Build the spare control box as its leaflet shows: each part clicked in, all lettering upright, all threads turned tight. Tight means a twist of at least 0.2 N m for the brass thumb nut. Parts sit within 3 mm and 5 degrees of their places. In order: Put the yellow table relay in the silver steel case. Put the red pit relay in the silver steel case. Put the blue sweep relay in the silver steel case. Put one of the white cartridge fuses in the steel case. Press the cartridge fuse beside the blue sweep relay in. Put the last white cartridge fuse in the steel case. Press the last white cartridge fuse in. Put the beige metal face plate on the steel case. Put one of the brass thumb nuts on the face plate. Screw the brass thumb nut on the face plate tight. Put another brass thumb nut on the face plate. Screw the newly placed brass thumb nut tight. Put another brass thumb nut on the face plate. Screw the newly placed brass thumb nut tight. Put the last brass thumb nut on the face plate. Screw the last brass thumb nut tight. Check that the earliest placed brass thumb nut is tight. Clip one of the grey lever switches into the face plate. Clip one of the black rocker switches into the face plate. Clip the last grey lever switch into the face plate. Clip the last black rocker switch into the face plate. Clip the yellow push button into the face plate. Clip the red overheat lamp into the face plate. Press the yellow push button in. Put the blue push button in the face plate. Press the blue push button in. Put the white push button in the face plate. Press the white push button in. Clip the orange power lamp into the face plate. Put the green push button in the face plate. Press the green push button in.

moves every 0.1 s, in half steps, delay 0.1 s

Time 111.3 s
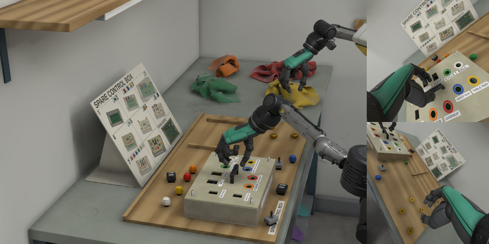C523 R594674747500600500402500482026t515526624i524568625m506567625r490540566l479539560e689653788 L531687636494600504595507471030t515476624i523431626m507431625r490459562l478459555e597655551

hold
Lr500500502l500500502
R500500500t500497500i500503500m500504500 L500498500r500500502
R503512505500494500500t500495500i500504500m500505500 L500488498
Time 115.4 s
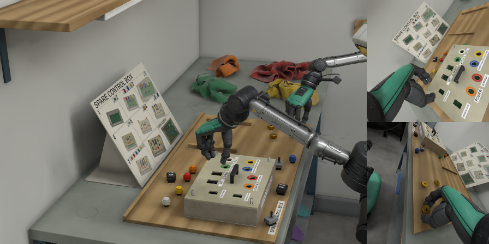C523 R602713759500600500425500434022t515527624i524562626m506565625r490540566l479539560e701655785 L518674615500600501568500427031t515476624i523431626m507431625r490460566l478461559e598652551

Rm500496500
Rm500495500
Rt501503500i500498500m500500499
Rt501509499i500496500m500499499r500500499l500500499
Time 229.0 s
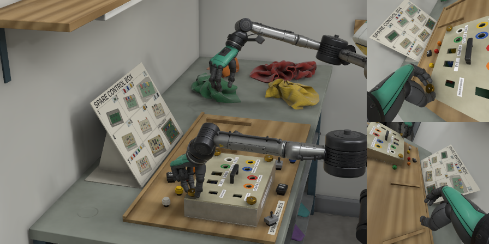C523 R533674757500600500422500437037t515521624i523572625m506573625r490540566l479539560e630649774 L501697612500600500547500412027t517475624i524434625m505434625r490457556l478459551e588648560

Lt499503500i500495500m501495500r500502507l501502506
Lt499500500r500501505l500501504
Lr500500504l500500503
Lr500500502l500500502
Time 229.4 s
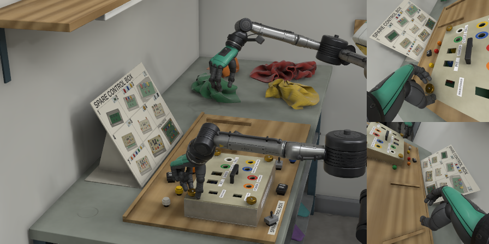C523 R533674757500600500422500437037t515521624i523572625m506573625r490540566l479539560e630649774 L501697612500600500547500412037t516479624i524427626m506428625r490460563l478460557e588648560

L500498498500484500500r500500502
L500496500500458500500
L502496502500436500500r500500501l501500501
L502496502500422500500r500500501
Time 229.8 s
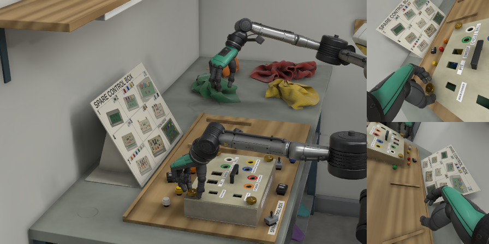C523 R533674757500600500422500437037t515521624i523572625m506573625r490540566l479539560e630649774 L501696612500600500564500423037t516479624i524427626m506428625r490460565l478460558e590648558

L502498502500418500500e517490484
L500498502500420502500l500501501
L500498502500436502500
L500500500500466500500
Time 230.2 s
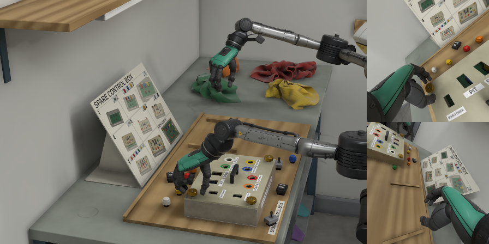C523 R533674757500600500422500437037t515521624i523572625m506573625r490540566l479539560e630648774 L502696612500600501596500471037t516479624i524427626m506428625r490460566l479461559e594646555

hold
hold
hold
L502500500t499495500i500505500m500504500
L502502498t499490500i500511500m500510500
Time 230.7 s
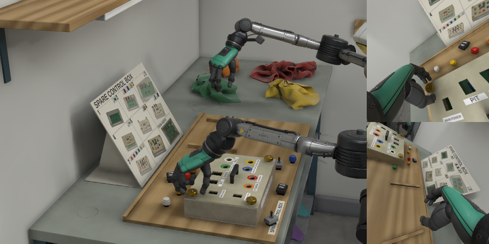C523 R533674757500600500422500437037t515521624i523572625m506573625r490540566l479539560e630648774 L501696612500600500598500480037t515479624i524427626m506428625r490460566l478461560e593646555

Lt500488500i500512500m500511500
Lt501492498i499504499m500503499r500500499l500500499
Lt502484494i498506497m499507496r500500497l501499498
L502500500500504500500t503472488i498512495m499513493l501500497
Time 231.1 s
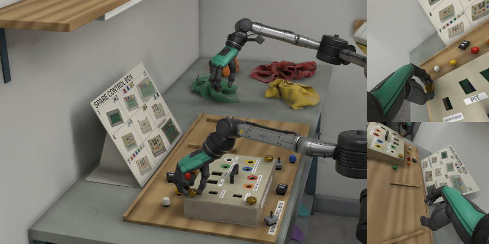C523 R533674757500600500422500437037t515521624i523572625m506573625r490540566l479539560e630648774 L501697612500600500598500480020t515470625i524437626m507435626r490460566l478461560e594646555

L502498500500524500500t503471487i498514494m499515493r500500497l501499497
L500496498500548500500t503471488i498515495m500516494r500500497
L500496498500570500500r500500497l501500498
L500498498500582500500t501471487r500500497l500500498e485500509
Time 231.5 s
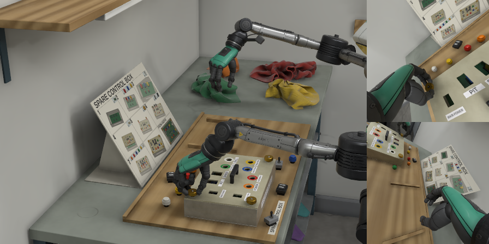C523 R533674757500600500422500437037t515521624i523572625m506573625r490540566l479539560e630648774 L502697611500600500593500462016t517467623i524437624m506436624r490460562l479460556e594647555

L500498500500582500500t498471487i498516494l500500498
L500498500500574502500t495475489i498515495m499512495r500499497l500500498
L502496502502548502500t493472487i497517494m499512494l500499498
L502496502502520500500m500511495r500499498l500499498
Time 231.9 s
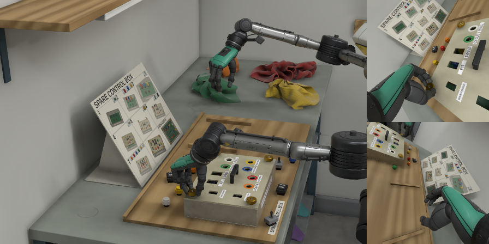C523 R533674757500600500422500437037t515521624i523572625m506573625r490540566l479539560e630649774 L501697611500600500557500418014t523467623i524437625m506439624r490460559l479460554e590647558

Lt491472487i498517494r500499498
Lt490472487l500499499
Lt491476490i499515495m500509496
Lt495489496i499506498m500504498
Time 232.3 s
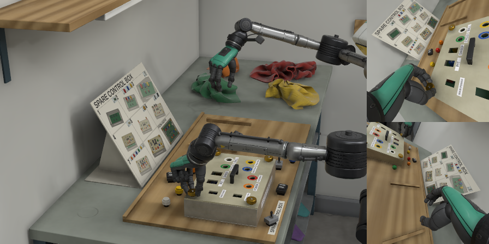C523 R533674757500600500422500437037t515521624i523572625m506573625r490540566l479539560e630649774 L501697611500600501550501414014t523466623i524437625m505439624r490458556l478459551e589648559

Lt501500500i499499500m500499500r500500501l500501501
Lt500501500i499498500
Lt500501500i499498500m500499500
Lt499501500i499498500m500498500
Lt499504500i500496500m500496500
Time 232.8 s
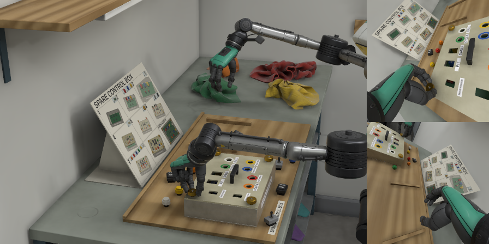C523 R533674757500600500422500437037t515521624i523572625m506573625r490540566l479539560e630649774 L501696611500600501550501413019t524469624i523434625m505436624r490458557l478460552e589648559

Lt495510500i501493500m501490500r500501502l501501503
Lt494510500i501495500m501493500r500501506
Lt494506501m501496501
Lr500501503l500500502
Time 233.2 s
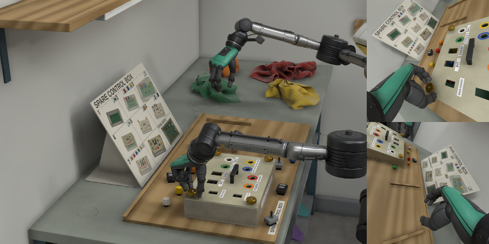C523 R533674757500600500422500437037t515521624i523572625m506573625r490540566l479539560e630649774 L501696611500600501550501413036t518478624i523428625m506428624r491460561l479461555e589648559

Lr500500502
L502500500500498500500t499500500m500499500r500500502l500500502
L502500500498480500500t499500500
L500498500498456500500r499500502l500500502
L502496500500434500500
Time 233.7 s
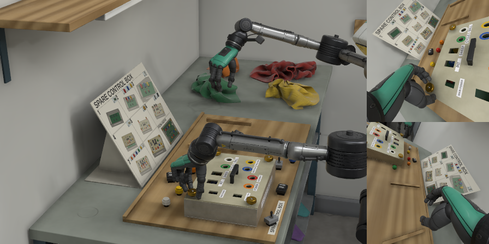C523 R533674757500600500422500437037t515521624i523572625m506573625r490540566l479539560e630649774 L502697611500600500555500416037t516479624i523428625m506427625r491460565l479461557e590648558

L502496502500420500500r500500501l500500502e523490481
L502496502500418502500
L500498502500424502500
L500502500500446500500
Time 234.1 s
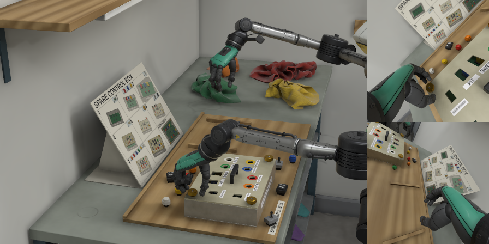C523 R533673757500600500422500437037t515521624i523572625m506573625r490540566l479539560e630648774 L502696611500600500590500457037t515479625i523428625m506427625r490460566l478461559e594646555

L498498500500476500500
hold
hold
hold
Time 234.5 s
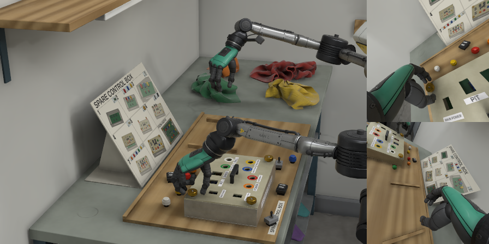C523 R533674757500600500422500437037t515521624i523572625m506573625r490540566l479539560e630648774 L501696611500600500598500480037t515479625i523428625m506427625r490460566l478461560e594646555

hold
L500502500t500496500i500503500m500503500
L500504500t500491500i500508500m500509500
Lt500488500i500511500m500512500
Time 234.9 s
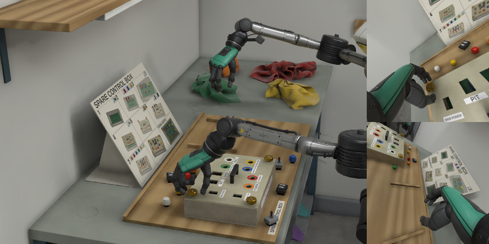C523 R533674757500600500422500437037t515521624i523572625m506573625r490540566l479539560e630648774 L502696611500600500598500480036t515479625i523428625m506427625r490460566l478461560e594646555

Lt500495499i500501500m500502499
Lt501486495i499506498m500506497r500500498l501500498
L502500500500502500500t502474490i498512496m500511495r500500497
L500498500500516500500t503468486i498516494m499515493l501500497
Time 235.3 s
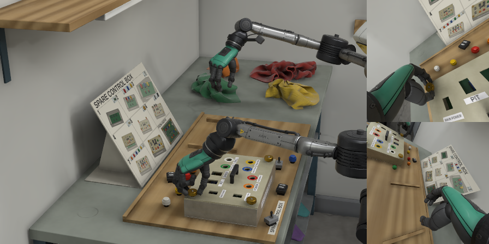C523 R533674757500600500422500437037t515521624i523572625m506573625r490540566l479539560e630648774 L502697611500600500598500480020t515470624i523435625m506435625r490460566l478461559e594646555

Re500500502 L500498500500534500500t504470487m499514494r500500497e504498497
L500498500500550500500t504469487i498517494m499515494r500500497l501500498
L500498500500560500500m500514495r500500497l500500498
L500498500502558500500t501470487r500500497l500500498
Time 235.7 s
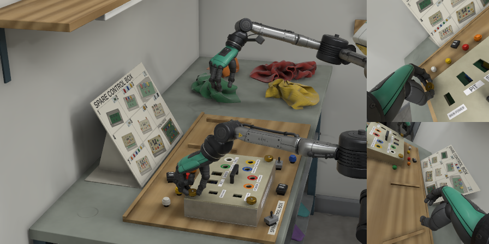C523 R533674757500600500422500437037t515521624i523572625m506573625r490540566l479539560e630648774 L502697611500600500591500458016t518467623i524436625m505437624r490460562l479461556e594646555

L500498502500548502500
L501498504500530502500t495471487m501511495r500499497l500499498
L503498505500512500500
Lt492472487m501509495l500499498
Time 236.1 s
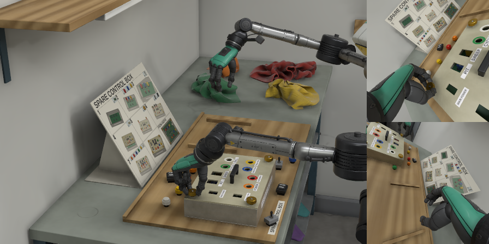C523 R533674757500600500422500437037t515521624i523572625m506573625r490540566l479539560e630648774 L501697611499600500572501431014t523466623i524436625m505440624r491460559l479460554e593647556

Lt491472487r499499499
Lt493479492i498513496m500507497
L503498505t497493498i499504499m500503499r500499500
Lt500501500i500499500m500499500r501501501l500500501
Lt500501500i500499500
Lt499501500i500498500m501498500
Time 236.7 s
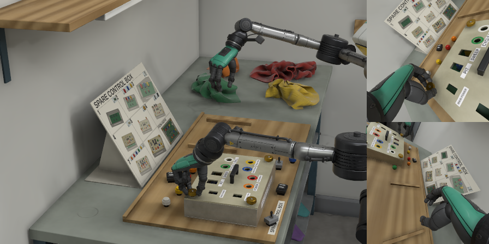C523 R533674757500600500422500437037t515521624i523572625m506573625r490540566l479539560e630648774 L501697611500600500571501430017t524468624i524434625m504439624r491459558l478459552e592647556

Lt499502500i500498500m500497500
Lt498507500i500495500m501493500r500500501l500501501
Lt494511500i500493500m501490500r499501502l501502503
Lt494508500i500495500m501491501r499499504l501502503
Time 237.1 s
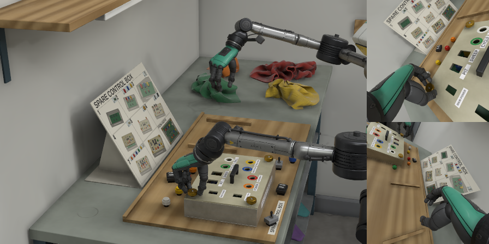C523 R533674757500600500422500437037t515521624i523572625m506573625r490540566l479539560e630648774 L501697612500600500571501430026t523473624i524430625m505434624r491460558l478460553e592647556

Lt495504500i500498500m501495501r499500504l501502503
Lt497501500r500501503l500500502
Lr500501503l500500502
L502498500500498500500
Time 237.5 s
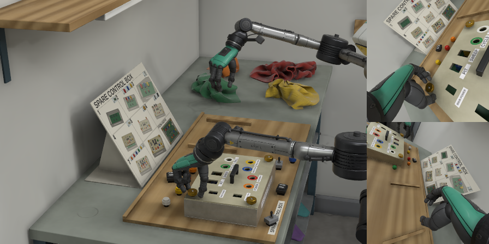C523 R533674757500600500422500437037t515521624i523572625m506573625r490540566l479539560e630648774 L501697611500600500571500430038t516479624i524427625m506427625r490460563l479462557e592647556

L502498500500484500500t499500500r500500502l500500502
L500498500500466500500r500499502
L500496500500450500500l500499501e509492492
Re498504498 L502496500500440500500
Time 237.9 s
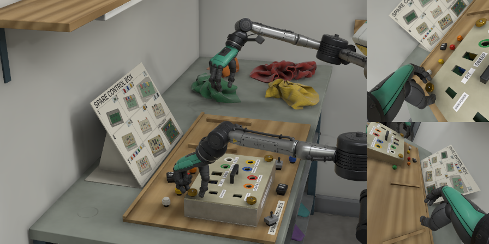C523 R533674757500600500422500437037t515521624i523572625m506573625r490540566l479539560e630648774 L501697611500600500582500443038t515480624i524427625m506427625r490460566l478462559e593647555

L502498502500442500500
L500500502500452500500
L498498502500472500500
L500500500500490500500
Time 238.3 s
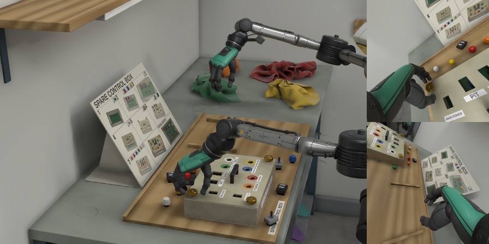C523 R533674757500600500422500437037t515521624i523572625m506573625r490540566l479539560e630649774 L502696612500600500598500478038t515480624i524427625m506427625r490460566l478461559e594645555

hold
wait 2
Lt500498500i500502500m500502500
L500500500t500493500i500508500m500508500
Lt500489500i500511500m500511500
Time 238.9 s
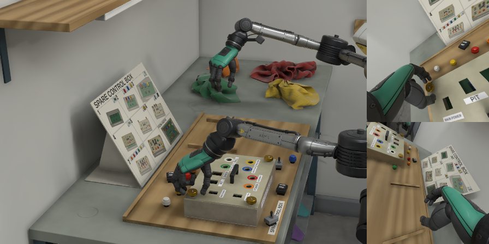C523 R533674757500600500422500437037t515521624i523572625m506573625r490540566l479539560e630649774 L502696611500600500598500480037t515479624i524427625m506427625r490460566l478461559e594645555

Lt500490500i500510500m500510500
Lt500497500i500505500m500505500
L502500500500502500500t500497499i499503499m500503499
L502500500500516500500t502483494i498509497m500508496r500500497l501500498
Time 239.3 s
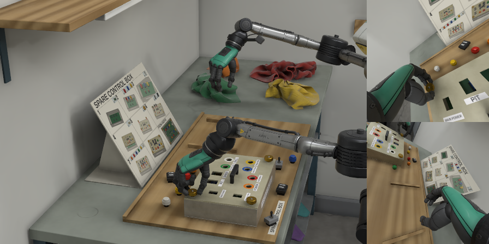C523 R533674757500600500422500437037t515521624i523572625m506573625r490540566l479539560e630649774 L501696611500600500598500480020t515471624i524436626m506436626r490460566l478461559e594645555

L502500500500534500500t503471488i497515494m499514493e504500499
L502500500500550500500t503469486i497517493m499516492r500500497l501499497
L502500500500560500500t503469487i497518494m499516493r500500497
L500498500500558500500t501470487r500500497l500500498
